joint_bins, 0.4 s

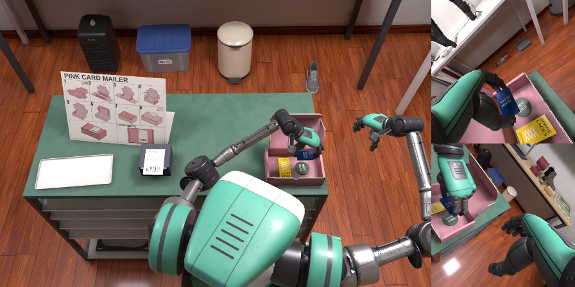R joints 102 68 -79 86 103 -71 -18, 562 -336 1082, -1 0 -100, 81 59 -1, 75, tips 15 1 124, 21 92 126, 4 92 126, -13 93 122, -28 94 108. L joints 73 -2 -54 67 66 -77 -23, 528 -154 971, 1 2 -100, -20 98 1, 56, tips 16 -11 124, 23 -82 126, 6 -81 125, -10 -43 56, -22 -42 51. Torso joints 252. Base. Camera -303 -19 2237, 53 14 -83, 21 -98 -2

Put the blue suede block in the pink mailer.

128 128 128 128 128 128 129 200 128 128 128 128 128 128 128 128 128 128 128 128 128 128 128 122 129 126 129 126 133 127 109 127 128 128 128 129 127 128 128 128 128 128 128 128 128 128 128 128 128 128
